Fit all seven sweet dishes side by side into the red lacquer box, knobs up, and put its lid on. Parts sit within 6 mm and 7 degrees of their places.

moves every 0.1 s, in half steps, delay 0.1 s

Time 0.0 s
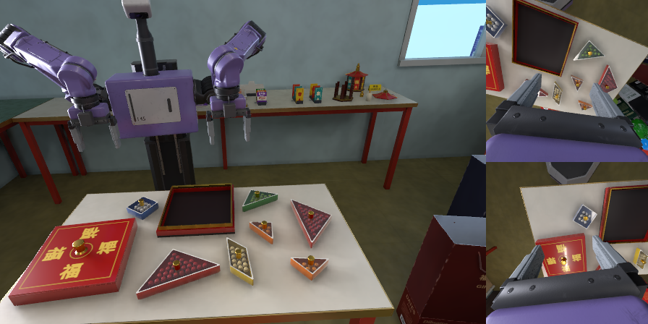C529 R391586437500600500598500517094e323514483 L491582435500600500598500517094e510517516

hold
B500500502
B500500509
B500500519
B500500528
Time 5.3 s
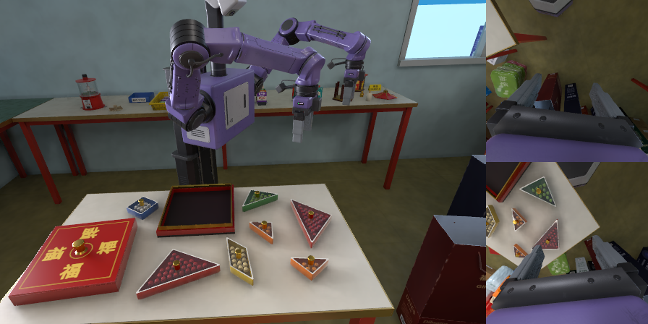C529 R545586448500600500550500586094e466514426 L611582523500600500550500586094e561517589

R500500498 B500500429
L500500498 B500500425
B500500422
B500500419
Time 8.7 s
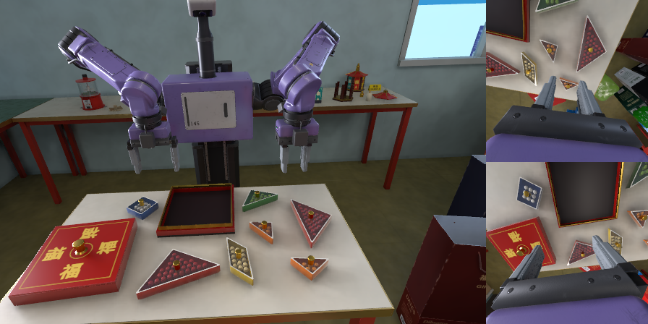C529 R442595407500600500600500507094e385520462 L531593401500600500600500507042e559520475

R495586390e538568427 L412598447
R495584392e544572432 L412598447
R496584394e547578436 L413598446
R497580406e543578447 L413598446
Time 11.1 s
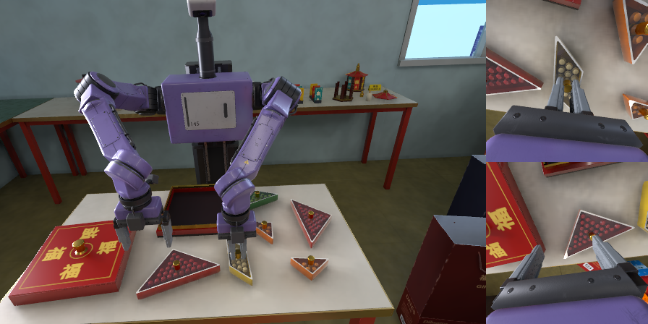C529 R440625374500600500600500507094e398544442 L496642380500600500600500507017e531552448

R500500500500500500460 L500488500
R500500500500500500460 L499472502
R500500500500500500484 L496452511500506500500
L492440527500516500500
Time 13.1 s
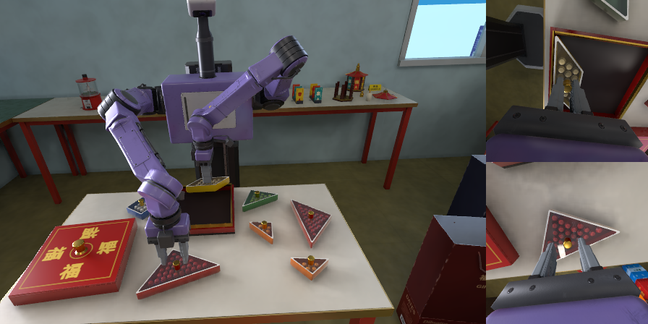C529 R456636371500600500600500507043e413555439 L467631459500600500497500400017e536527461

hold
hold
L500504500
L500510500500498498500
L500518500
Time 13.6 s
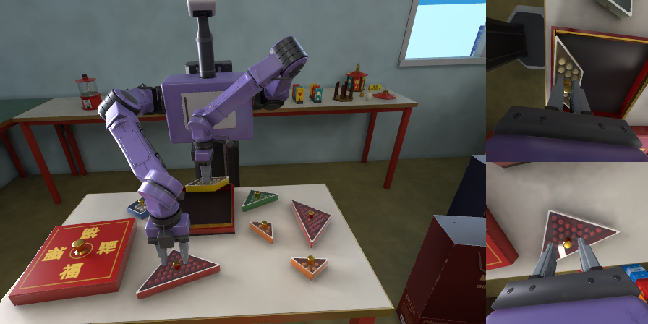C529 R456636371500600500600500507043e413555439 L467631459500600500496500400017e535527460

R500502500 L500524500
R500508500 L500528500
R500518500 L500530500e492520485
R502526500 L500528500e493516487
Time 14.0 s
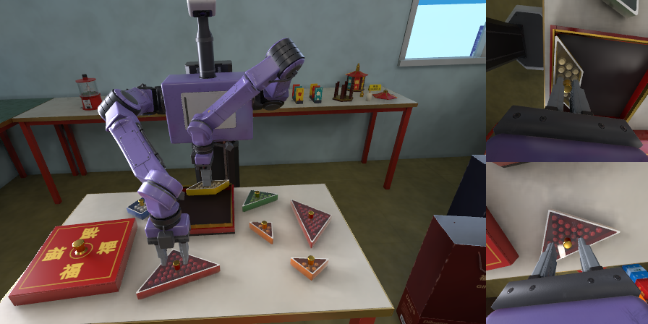C529 R456637371500600500600500507043e413556439 L467636459501600500497500400017e533529459

R502528500 L500522500
R500522502 L500514500
R498512500500500500460 L500508502500500500526
R499506502500500500460
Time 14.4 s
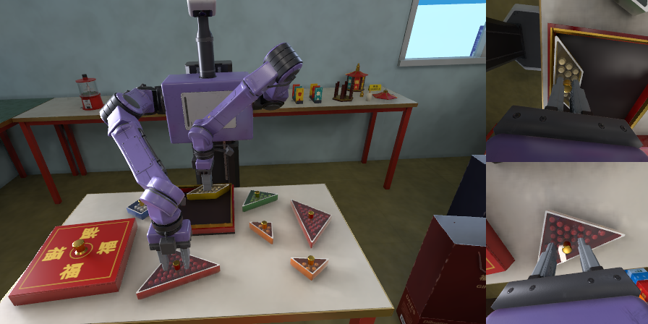C529 R457641371500600500600500507042e414558438 L467639459500600500497500400019e531530457

R500502500500500500471
hold
R500500500 L500498500
R500494500 L500490500
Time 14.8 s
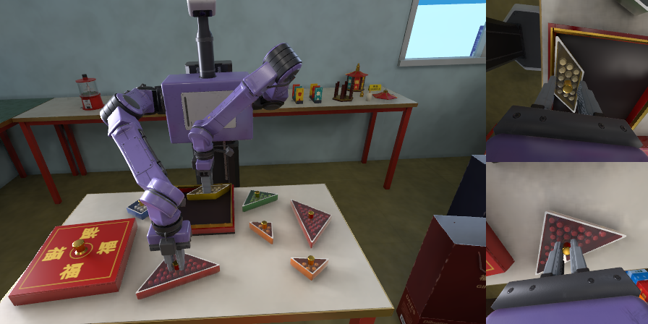C529 R456641371500600500600500507017e414559438 L467640459500600500497500400043e531530457

R500484500 L501480498
R500468500 L505468497
R503454505500498500500 L517462494500498500500
R508446525500488500500 L543468482500494500500
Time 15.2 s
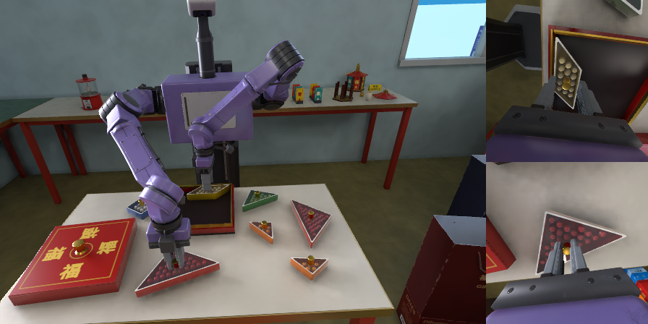C529 R456637372500600500600500508017e413556439 L468635458500600500497500400043e534528459

R518448549500474500500e468444512 L571480469500492500500e580494518
R529458581500458500500 L598492454500490500500e600504522
R540470610500442500500 L615498448500488500500e612510529
R545484629500434500500 L625500444500486500500e611512538
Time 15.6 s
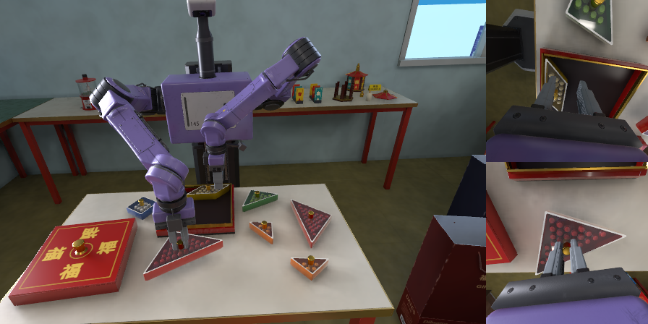C529 R461629384500600499595500530017e407545442 L484632451500600500503500400043e551528463

R546492637502428500500 L627500446500484498500e607516545
R547496641502428500500 L626500444500484498500e600520551
R547498639502428500500 L628500441500486498500e592526552
R547500639502428501500 L628500441500486498500e585528554
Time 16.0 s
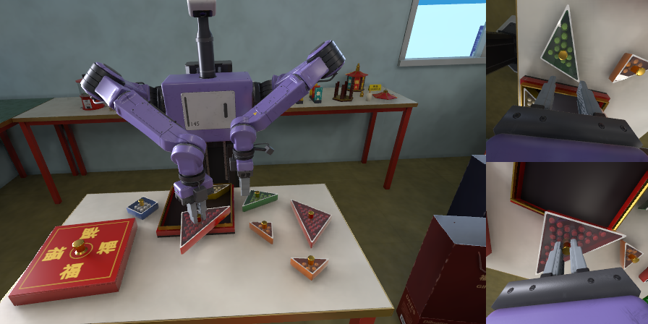C529 R469628409500600499573500568017e403537445 L507632441499600500513500401043e570532472

R548500637502428501500 L628500441500486498500e574530553
R545502629500432500500 L628500441500486498500e563530551
R539506616500440500500 L628500441500486498500e554532547
R528510584502456500500 L628500441500486498500e544530541
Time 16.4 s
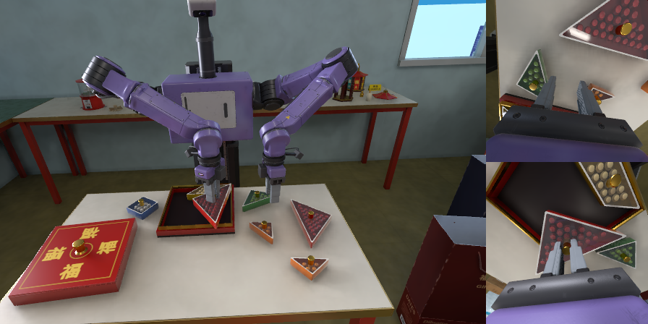C529 R478629432500600499538501592017e405534447 L530632430499600500521500402043e583538482

R516510550502474500500 L624500442500486498500e536530533
R507508523502488500500 L609506448500488498500
R502504508 L589514459500490498500
R500500502 L557518472500492498500
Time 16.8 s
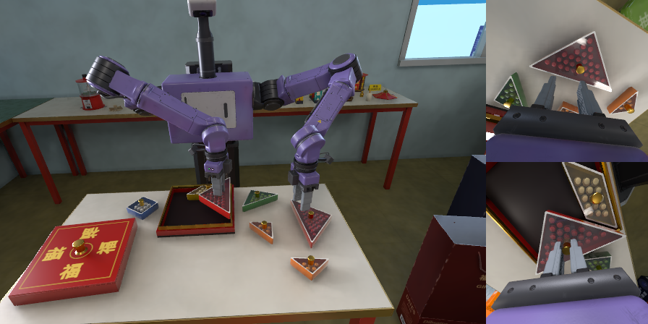C529 R480631439500600500527500596017e407534446 L550633421499600500529501404043e589543486

L531516484
L511512495
hold
hold
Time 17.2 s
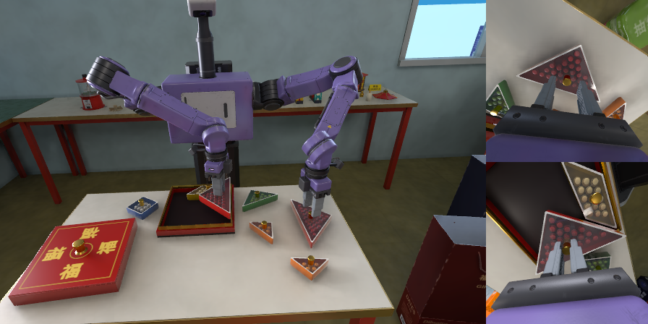C529 R480631439500600500527500596017e407534446 L554636419500600500531500405043e589544486

hold
R500504500
R500510500
R500518500
R500524500 L500500498
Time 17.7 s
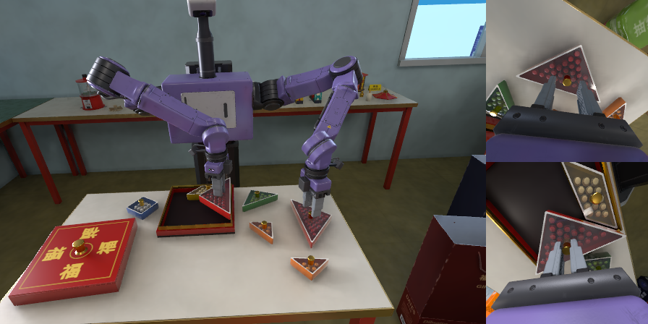C529 R480632439500600500527500596017e408535446 L554636419500600500531500405043e589544486

R500528500 L500508500
R500528502 L500516500
R500526500 L500526502
R500520500 L500528500
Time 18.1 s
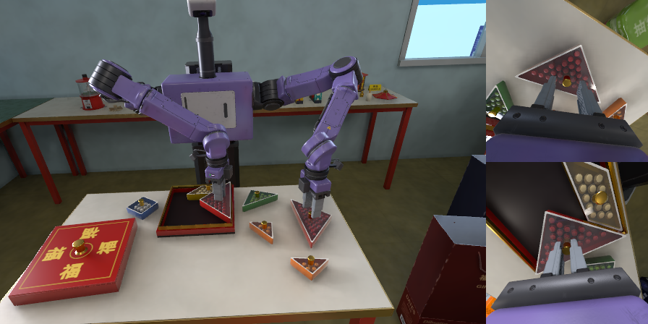C529 R480637439500600500527500596017e410537445 L554638419500600500531500405043e589545485

R500514500 L500522500
R500508500500500500525 L500512500500500500460
L500506500500500500460
L500502500500500500461
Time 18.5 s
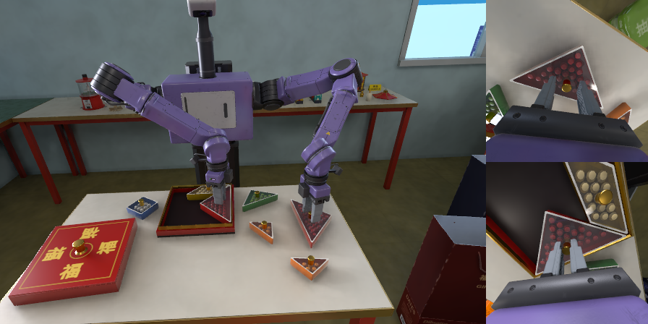C529 R480639438500600500527500596042e410538444 L554641419500600500531500405017e588546484

hold
R500498500 L500498500
R500488500 L498490500
R498476499e486492503 L494476501500498500500e504496507
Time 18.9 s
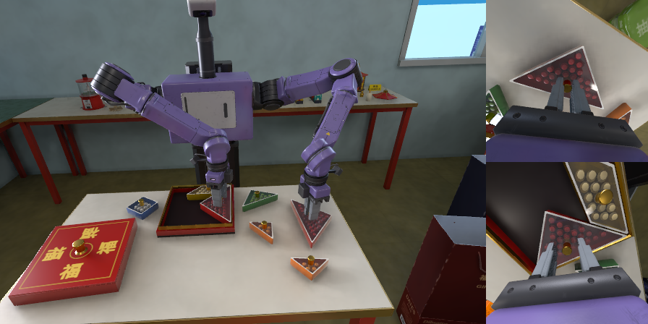C529 R480639438500600500527500596042e410538444 L554641419500600500531500405017e588545484

R491456490e475484506 L476454502500490500500
R480442474e461480509 L451438501500478500500
R458438444500502500500e445482511 L414428500500462500500
R440444418500504500500e432492510 L385430500500448500500
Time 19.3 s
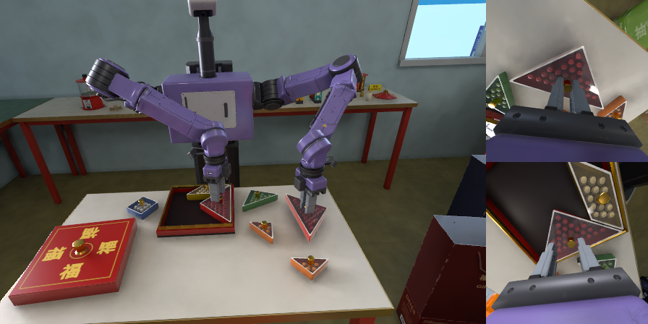C529 R477630434500600500527500596042e404535446 L546632419500600500542500409017e586540483

R424462396e429506504 L365446501500438500500
R418480388500504500500e436518500 L359466502500436500500
R416494386500504500500e446528496 L357484503500434500500
R415500384498504500500e454530496 L359494502500434502500
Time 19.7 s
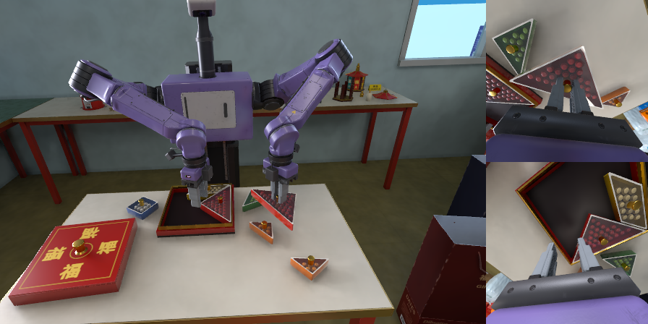C529 R463625414500600500530499595042e392538446 L521624419501600500574499433017e569528474

R416500386498504500500e464532494 L358498500500434502500
R415500384498504500500e473534492 L358500500500436502500
R415500384e483536490 L356500501499436502500
R418502386498504500500e495536487 L356500501499434502500
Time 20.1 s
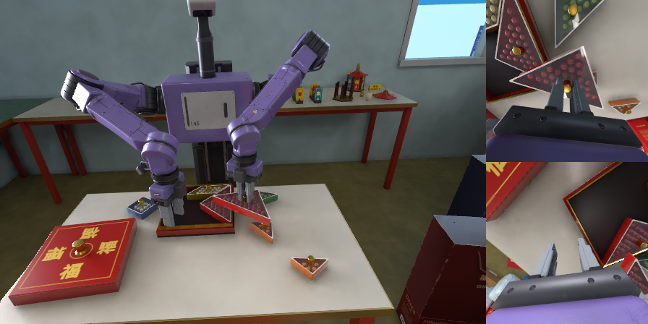C529 R447625393501600500532499595042e386544445 L496624419501600500595499468017e547522466

R424500393498504500500e501536487 L356500501499434502500
R433500407 L361504502500436502500
R452500433498502500500 L377516502500444502500
R472500459 L398528501498454500500
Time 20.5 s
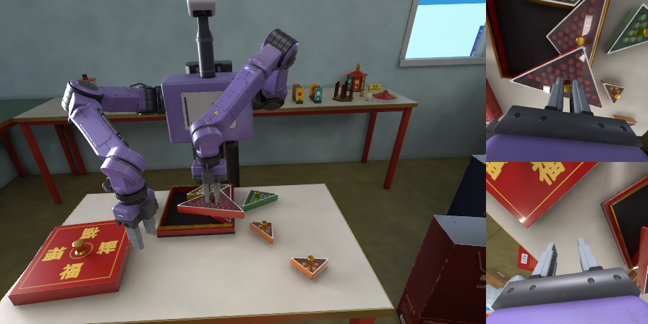C529 R434625376501600500534499594042e387550443 L471625420501600501600499508017e524522464

L434532499498470500500
R499498494 L465528500499484502500
L487516499
hold
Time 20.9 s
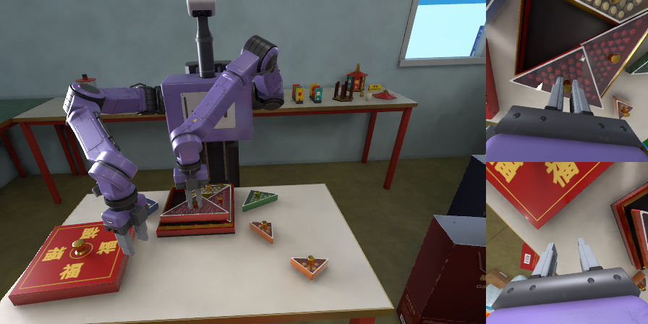C529 R433625374501600500534500594042e388551442 L462631420500600500598500522017e515526463

hold
hold
L502502500
R502500500500502502500 L503508497
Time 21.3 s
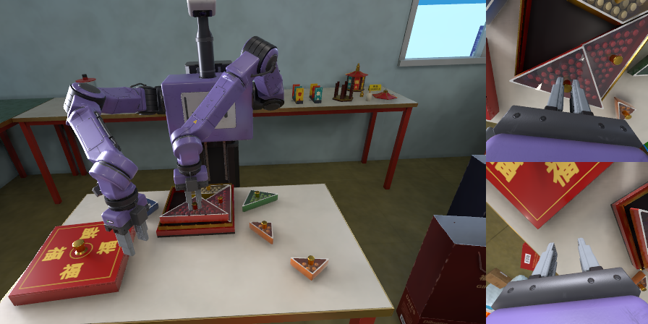C529 R433625374501600500534500594042e388551442 L462631420500600500598500522017e515526463

L504518499
L502524500
L500528500
L498528500
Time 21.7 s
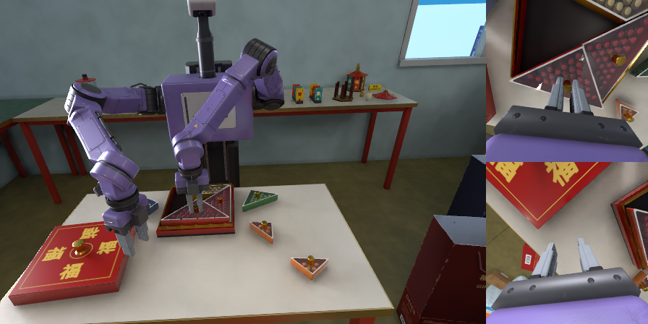C529 R433625374500600500535500594042e388551442 L463635419500600500598500522017e514528461

L500526500
L500520500e498514490
L502514500
L500508500500500500525
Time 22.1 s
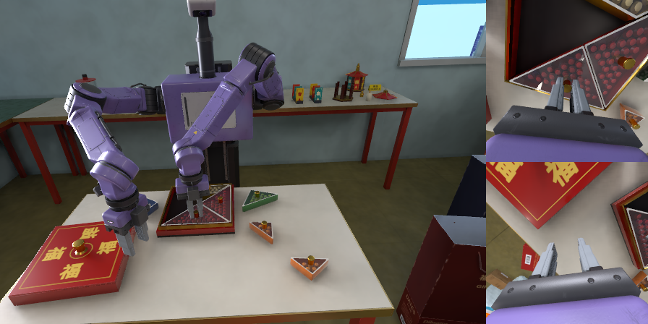C529 R433625374500600500535500594042e388551442 L462639419500600500598500522017e513530460

hold
hold
hold
L500498502
L500488502
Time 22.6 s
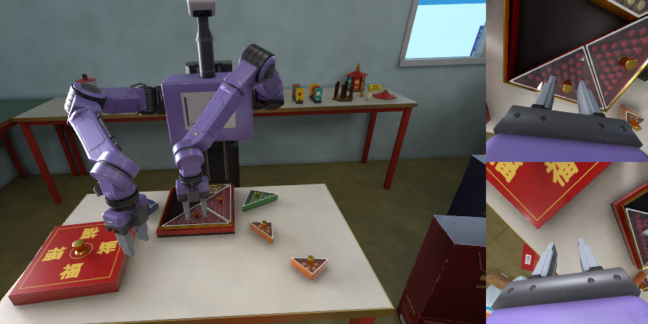C529 R433625374500600500535500594042e388551442 L462640419500600500598500522042e513531460

L502474500
L509454496
R500500502 L522440491500502500500
R507500504 L552436478500508500500
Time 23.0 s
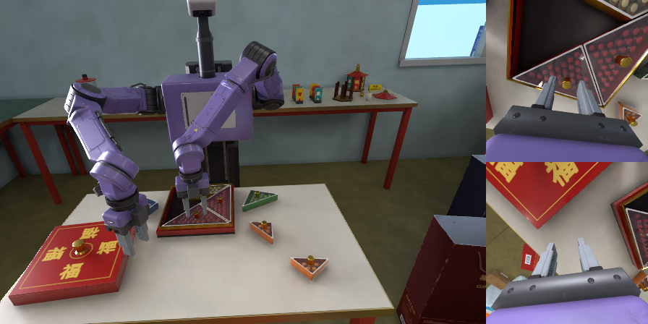C529 R433625374500600500535500594042e388551442 L463634419500600500598500522042e516527462

R521500510 L584444464500514500500e577480505
R554498522 L614464451502518500500e592494497
R586500535 L628482443502518500500e595506492
R613500545 L636496439500520500500e593514493
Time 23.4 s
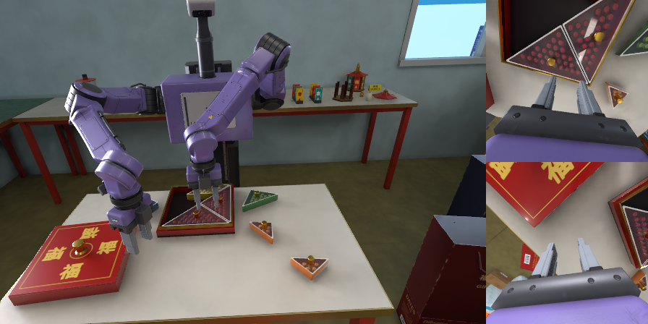C529 R439625376500600500535500594042e391549442 L479625412500600500599500513042e531524462

R627500552 L636500439500520500500e589522494
R634498557 L636500439500520498500e583526497
R635498559 L634500442500520498500e578530498
R634500557 L636500441500520498500e572532500
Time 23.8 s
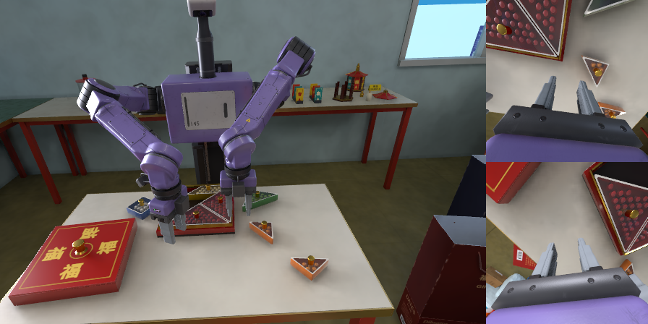C529 R462625386499600500535500594042e405547441 L504625401500600500600500500042e547529461

R634500557 L634500442500520500500e566538499
R634500557 L636500439500520498500e557542499
R634500557 L634500440500520498500
R634508557 L634500440500520498500
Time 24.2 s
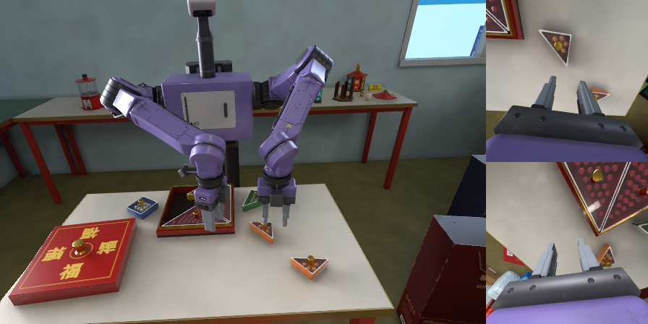C529 R486625396499600500535500594042e422548442 L528625390500600500599500487042e558536461

R632520555e604538525 L632498440498520500500
R619538550 L626500444498520500500
R598550543 L613500449498516499500
R564550528 L580500463500512498500
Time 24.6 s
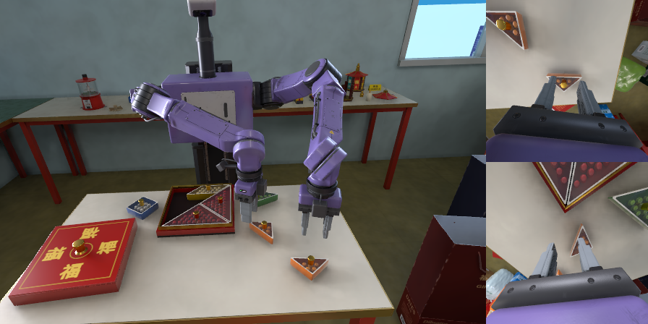C529 R510629406499600500535500594042e441556447 L552625379499600500597501475042e563546458

R534540513 L546498477
R509522502
L503498497
R500502500
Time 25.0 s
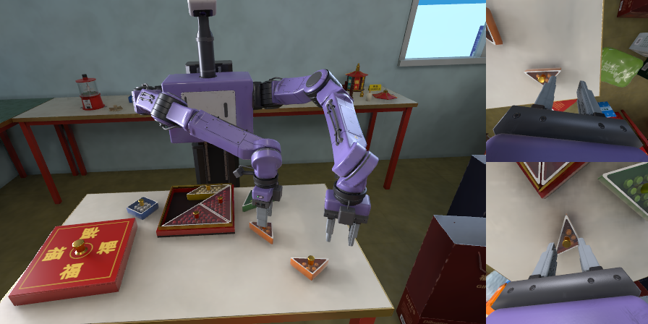C529 R516636408499600500535500594042e446561449 L561625376500600500596500471042e562549457

hold
hold
R498508500 L500500498500502500500
R498518500
